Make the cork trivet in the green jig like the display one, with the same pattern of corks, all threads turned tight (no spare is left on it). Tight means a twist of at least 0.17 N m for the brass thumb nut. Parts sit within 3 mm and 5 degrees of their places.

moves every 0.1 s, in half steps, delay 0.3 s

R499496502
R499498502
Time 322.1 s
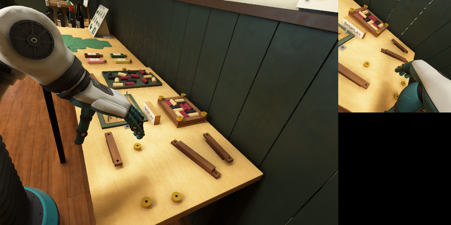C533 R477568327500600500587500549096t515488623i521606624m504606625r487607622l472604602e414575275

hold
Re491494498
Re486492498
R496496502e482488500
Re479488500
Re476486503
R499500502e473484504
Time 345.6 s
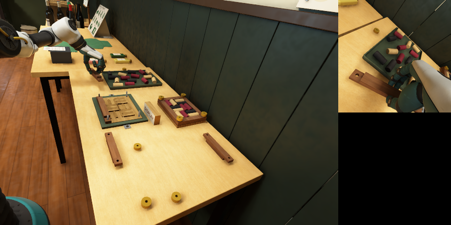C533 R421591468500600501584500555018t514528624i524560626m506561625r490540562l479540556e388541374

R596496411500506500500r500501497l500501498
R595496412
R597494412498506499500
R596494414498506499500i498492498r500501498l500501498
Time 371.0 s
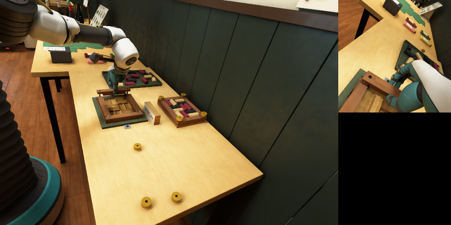C533 R453595431497600502456497590018t515530624i524562626m506563625r490542556l478542551e417519356

R496504502
R497504500
R497502500
R499502502
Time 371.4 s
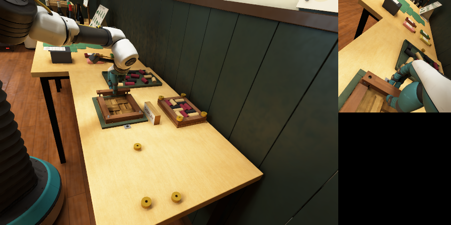C533 R453596431497600502457497590018t515530624i524562626m506563625r490542556l478542551e416520356

R499502502
Rt502510498i499492498r500501499
R497498500
hold
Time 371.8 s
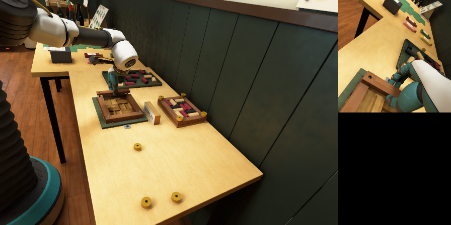C533 R453597431497600502457497590018t515530624i524562626m506563625r490542556l478542551e416521357

hold
hold
R496498505497500500500
R495500509493500499500
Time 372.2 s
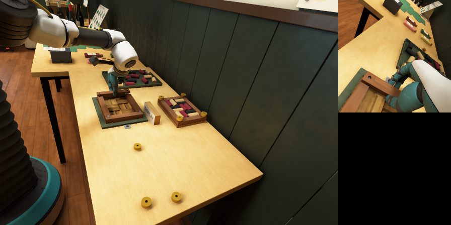C533 R453597431497600502457497590018t515529625i524561626m506562625r490543556l478542550e416521357

R495502509
R498502506
R496500502
R494500500
R494504500
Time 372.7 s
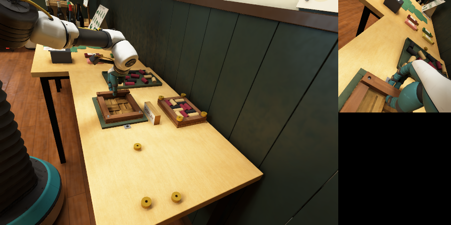C533 R453598432497600499457500590018t515529625i524561626m506562624r490543556l478542550e415523359

R496508502t502512497i499494498m500497499
R499510502
R499508502
hold
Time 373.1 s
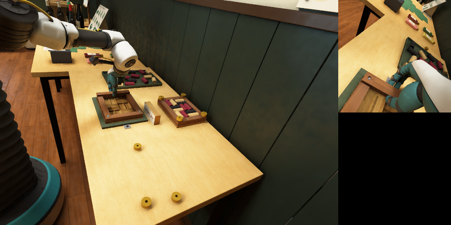C533 R452599432497600499457500590018t515529625i524561626m506562624r490543556l478542550e414523359

hold
hold
Rt501506499i500497499m500499500
Rt500499500i500499500m500499500
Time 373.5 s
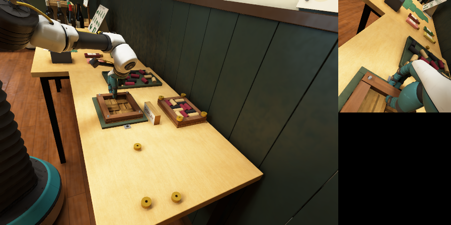C533 R453601432497600499457500590018t515529625i524561625m507562625r490543556l478542550e414525360

Rt500498500i500502500m500502500
Rt500496500i500504500m500504500
Rt500491500i500513500m500511500r500499502l500499501
Rt500491499i500511500r500496503l501498505
Rt500492499r500498506l500499504
Rt500497500r500499504l501498504
Rt500502500r500500503l500499504
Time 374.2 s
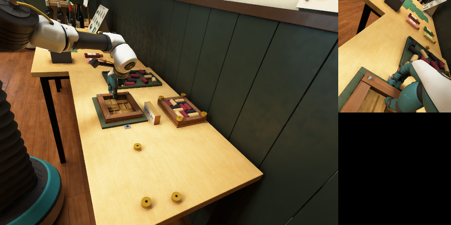C533 R452601433497600499457500590032t515522625i524569626m507569625r490542557l478541551e414525360

Rr500501504l501499504
Rt500503500l500500503
Rr500500502
R499488502r500500502l500500501
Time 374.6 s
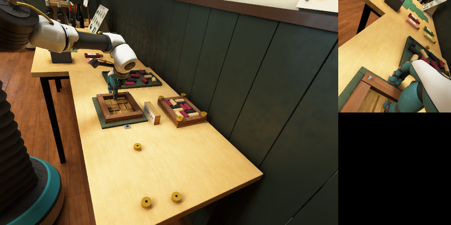C533 R452601432497600499457500590041t515517624i524574626m507573625r490540561l479539556e414525360

R499478502
R498462499r500500501
R498448499
R497452500
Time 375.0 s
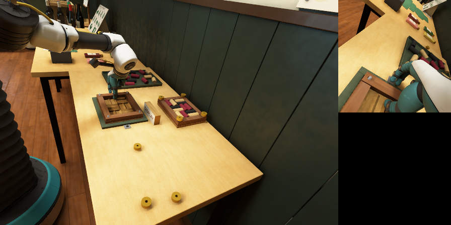C533 R452601433497600499457500590039t515520624i524574626m507573625r490541565l478539559e414524360

R497472500
hold
R499496502
hold
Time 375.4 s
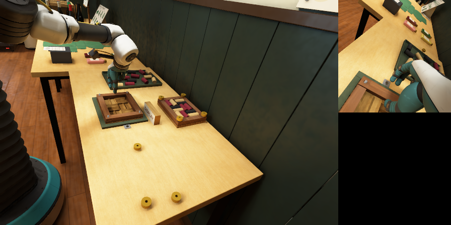C533 R453592432497600499457500590038t515520624i524574626m507573625r490541566l478539559e417518355

hold
Rt500497501i499505501m499496498
Rt500487502i497515502m498483488
Rt500476500i495525500m499471468
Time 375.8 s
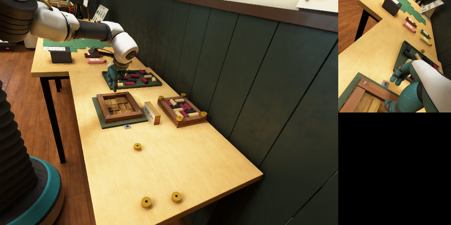C533 R453592433497600499457500590038t515520624i524574626m507573625r490541566l478539559e417518355

Rt500473498i493525497m500476459
Rt500480497i494517496m501488464
Rm501497484
Rm501499494
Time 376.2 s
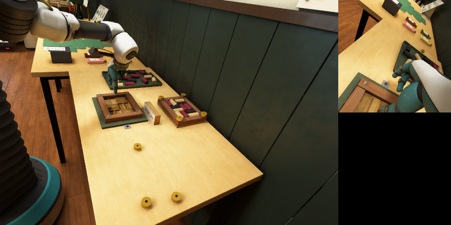C533 R453592432497600499457500590053t515503626i520594627m505549603r490541566l478539559e417518355

Rm500501497
Rm500501497
hold
R498498506500510500500t500509501i500484502
R496498520500532500500t500511501i500482502
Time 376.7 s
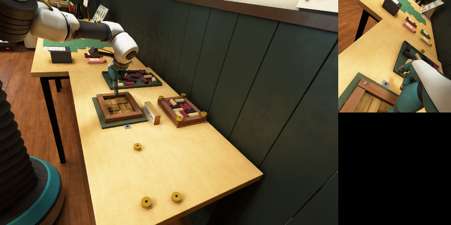C533 R453592432497600499457500590071t515488623i515605624m506543575r490541566l478539559e417518355

R496498533500550500500t500514501i500485501
R493498539500560497500t500512500i500490500
R493498539500560497500t500512500i500496500
R493498539500558497500t500506500i500496500
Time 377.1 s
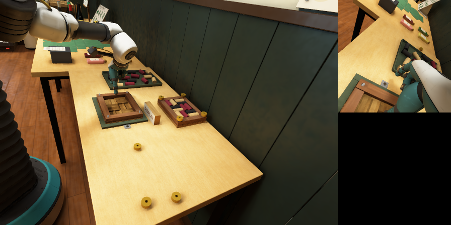C533 R453592434497600499465500593058t515495624i515592626m506544575r490541566l478539559e417518354

R494498542501560498500t500505500i500498500
R495498543501564498500t500506500i500493500m500500499
R495498543500566497500t500501500i500499500
R494498545500568497500t500501500
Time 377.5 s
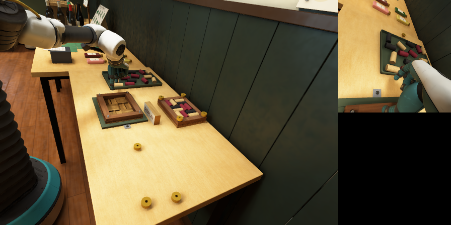C533 R452592442498600500509501600040t515509624i515584626m506544575r490541566l478539559e409527353

R493500549498574499500t500499500
R493502552497578497500m500500501
R495502553497578497500
R494504547497572497500
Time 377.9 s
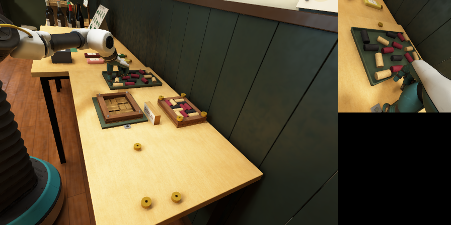C533 R451592451499600501552500585036t515512624i515581626m506544574r490541566l478539559e396540363

R495508537498558499500
R495516522498534499500
R498518509498514499500
hold
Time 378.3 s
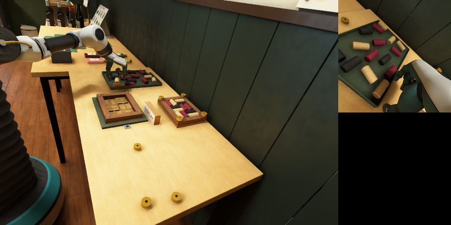C533 R450593461500600501587500549036t515512624i515582626m506544575r490541566l478539559e383547383

hold
hold
hold
hold
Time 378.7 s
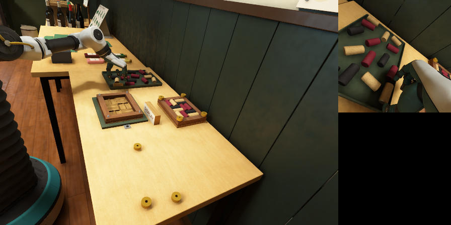C533 R450596463500600500592500540036t515512624i515582626m506544575r490541566l478539559e382548386

hold
R497498497
hold
R498498499500502500500
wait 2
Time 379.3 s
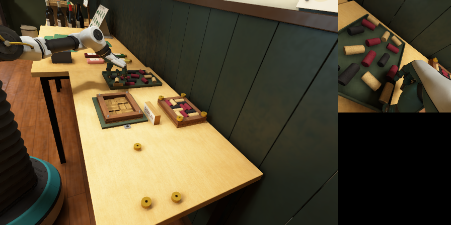C533 R450596462500600500592500540036t515512624i515582626m506544575r490541566l478539559e382548386

R500494500
R506492502
R525492513500504500500
R543494526500508500500
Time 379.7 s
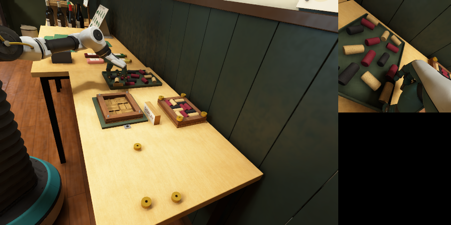C533 R450596462500600500592500539036t515512624i515582626m506544575r490541566l478539559e382548386

R563496537500512500500
R566496540498512499500
R549498528
R521500512501504498500
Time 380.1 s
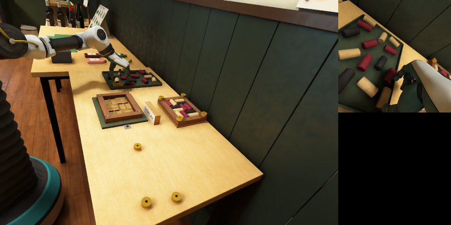C533 R455596465500600500593500537036t515512624i515582626m506544575r490541566l478539559e384546390

R504498501501502498500
hold
hold
hold
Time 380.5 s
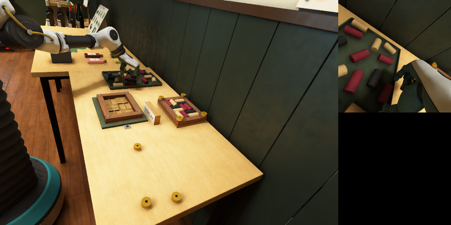C533 R465596470500600500595500531036t515512624i515582626m506544575r490541566l478539559e389541401

R497498500
R497504500
R497514500
R497520500500502500500
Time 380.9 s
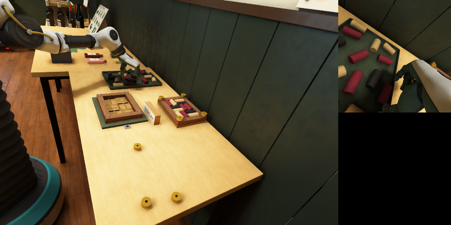C533 R465596470500600500595500531036t515512624i515582626m506544575r490541566l478539559e389541401

R497522500
R497516500
hold
hold
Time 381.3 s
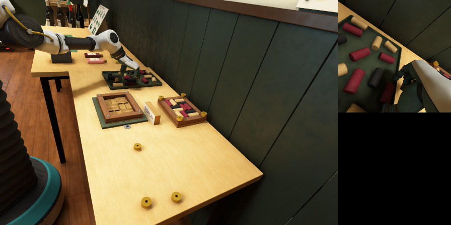C533 R465600471500600500595500531036t515512624i515582626m506544575r490541566l478539559e389541402

hold
Rt500510500i500490500
Rt500505500i500495500m500500499
hold
Rt500502499i500496499
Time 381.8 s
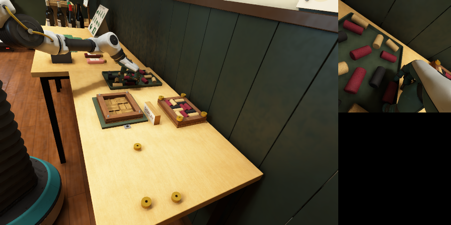C533 R465601471500600500595500530036t515512624i515582626m506544575r490541566l478539559e389541403

Rt501510498i501487498m500500498r500500498l500500498
Rt501518497i502481496m500500497r500500497l501500497
Rt501520496i502480496m500500497
Rt501521496i502480496m500500497r500500497l501501497
Rm500500497r499500497
Rm500500497l500500498
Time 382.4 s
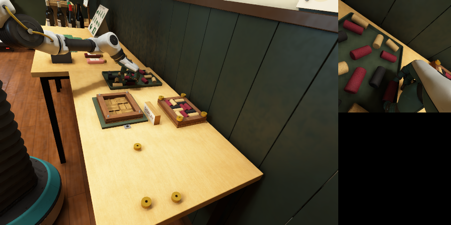C533 R465601471500600500595500530027t515517624i515575625m506544572r490541563l479539557e389541403

R497484500m500500497r500500497l500500498
R498460499
R499442492500506500500m500500497r500501497l500501498
R501440477500516500500
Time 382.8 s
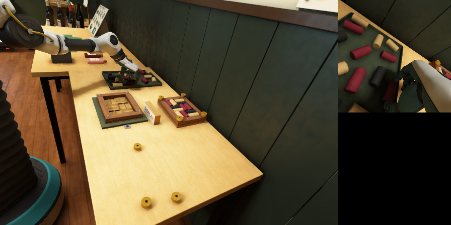C533 R465601471500600500595500530027t515517624i515575625m506544568r490541560l479540555e389541402

R501454452500536500500
R506474419500558500500m500501498r500501498l500501499
R508490400500574500500
R512496390500582500500
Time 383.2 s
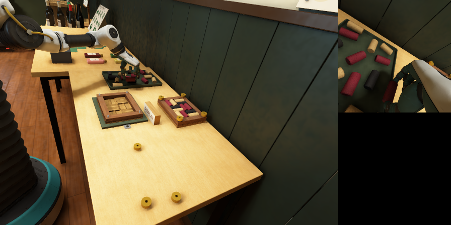C533 R465592468500600500597500523027t515517624i515575625m506544565r490541557l478540552e390542398

R510496391498582499500
R510496391498582499500
R510496391500582500500
R510496391499582502500
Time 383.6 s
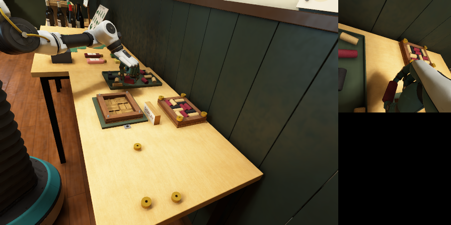C533 R467590451500600501598500481027t515517624i515575625m506545563r490542556l478541551e391543392

R508500400499576502500
R507508414497564500500
R505520441497546500500
R501536467499526502500
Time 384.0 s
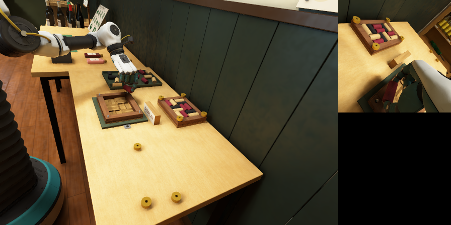C533 R469590430500600501573500432027t515517624i515575625m506545563r490542556l478541551e396541386

R499536489
R497520497
hold
hold
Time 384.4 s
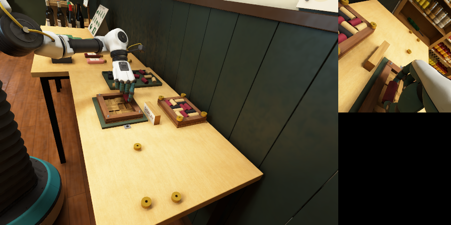C533 R471596417500600500546500411027t515517624i515575625m506545563r490542556l478541551e400539384

R499500502497498497500
R500502506495498496500
R499504504
R499506502
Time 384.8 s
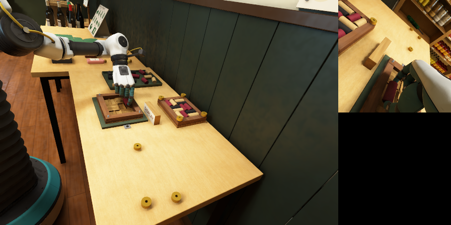C533 R471597417500600499546499411027t515517624i515575625m506545563r490542556l478541551e399539385

R498508499
R498506499
R497504500
hold
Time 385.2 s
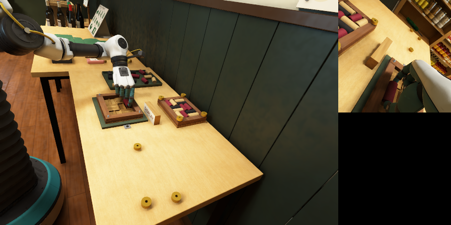C533 R471599417501600498547497412027t515518624i515575625m506545563r490542556l478541551e398539387

hold
hold
Rt501510499i502489499
Rt500499500i500499500
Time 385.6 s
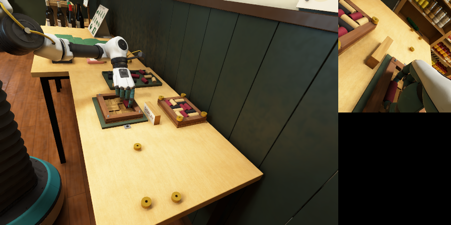C533 R471600417501600498547498412027t514518624i515575625m506545563r490542556l478541551e398539387

Rt500498500i500502500
Rt500496500i500504500
Rt500493500i500507500m500499503r500499502l500500502
Rt500494500i500507500m500500506r500497503l500499504
R498494499t500497500i500504500m500500506r500499506l500499503
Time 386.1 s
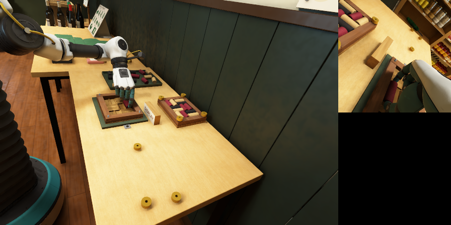C533 R471600417501600498547498412030t514516624i515577626m506545563r490542556l478541551e398539387

Ri500501500m500500506r500499504l501498504
R499484502i500499500m500499505r500500503
R497468503500498500500m500499504r500500502l501499504
R496458517500488500500r500500502l500500502
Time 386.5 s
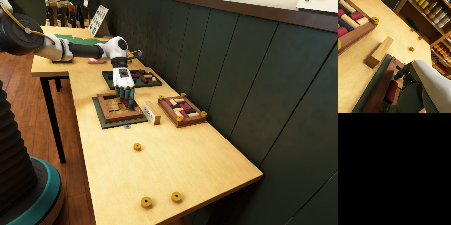C533 R471600417501600498547498412039t514510624i515584626m506544569r490540561l478540555e398539387

R495466540500472500500r500500502l500500502
R492478574500452500500r500500502
R488488608500432500500r500500502
R486494629500420500500
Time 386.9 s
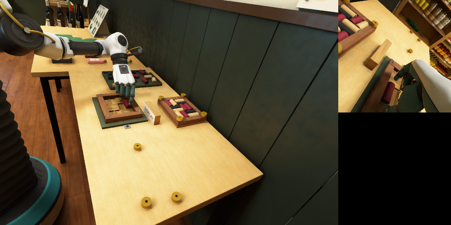C533 R471595419501600498551498414038t514510624i515583626m506543574r490540564l479539559e398540386

R483498635500414500500m500500501
R485498636502414501500
R486498635502412501500
R488496636502412501500
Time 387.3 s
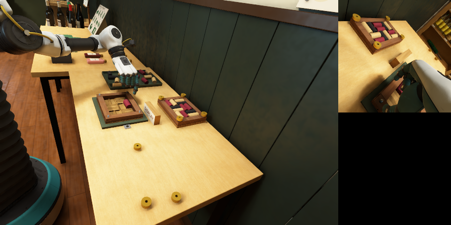C533 R469593441501600498584498446038t514510624i515583626m506543574r490540566l479539559e392542395

R486498635502412501500
R487500615503426500500
R490504578503450500500
R494510542503472500500
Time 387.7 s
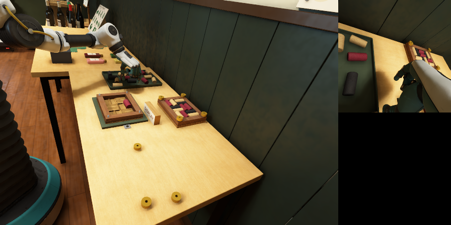C533 R466593468501600499600499503038t514510624i515583626m506543575r490540566l479539559e389539407

R496514515502488501500
R497512503
hold
hold
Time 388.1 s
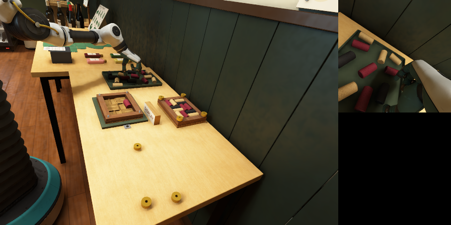C533 R465595482501600500594500534038t514510624i515583626m506543575r490540566l479539559e389537413

hold
R497514497t500511500i500489500
R497530497500498500500t501504500i501497500m500500499
R497528497t501510499i501491499m500500498r500501498l500500498
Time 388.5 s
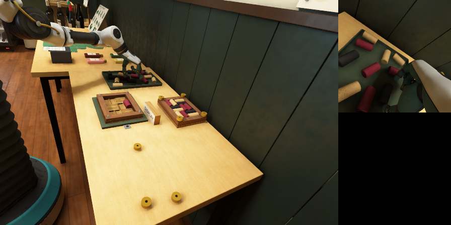C533 R465596482500600500594500535038t514510624i515583626m506543575r490540566l479539559e389536413

R498512499501498498500t500503500i500495500m500501500r500500501l501500500
Rt500505500i500491499r499500500
Rt501512498i502484497m500500497r500500498l500501498
Rt502520496i503479495l500500497
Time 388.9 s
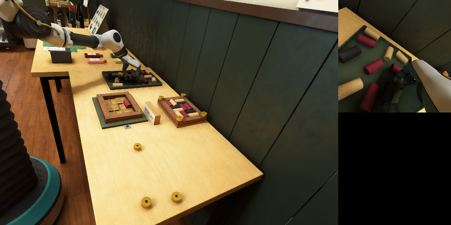C533 R465601482500600500593500536028t515517624i515577625m506543573r490540565l478539558e389536414

Rr500500497
Rt502522496i502480496m500500497r500500497l501501498
R498492499m500500497l501501498
R498472499m500500497r500500497l501501498
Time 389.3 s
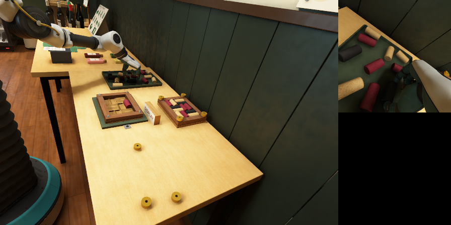C533 R465602482500600500593500536027t515517624i516574625m506543571r490540563l479539557e389536414

R497450497t502521496i502479495m500500497r500500497l500500498
R497440487
R496446468500498497500m500500497r500501497l500500498
R494464430502496494500
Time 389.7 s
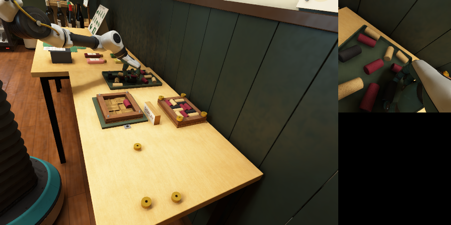C533 R465600482500600500593500536027t515518624i516575626m506543568r490540561l479540554e389536413

R492480391503494490500
R491494367505494488500m500501498r499501499l500501499
R493496366505494488500
R493496369506494490500
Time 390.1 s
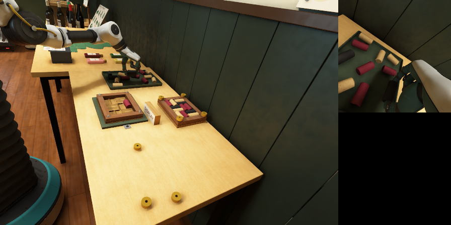C533 R465590476503600501593497537027t515518624i516575626m506544564r490541557l479540552e390540403

R492496370506492490500m500501500r500502499
R491498367503492490500
R491500377503492490500
R492510407
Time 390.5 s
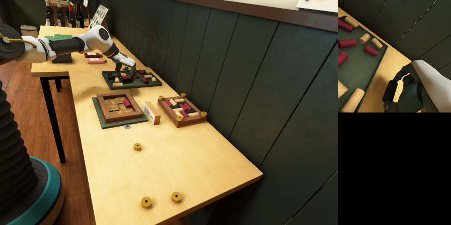C533 R464590450511599505591488541027t515518624i516575626m506545563r490542556l478541551e391543371

R494520445503496497500
R499528476
R498530493
R499520502
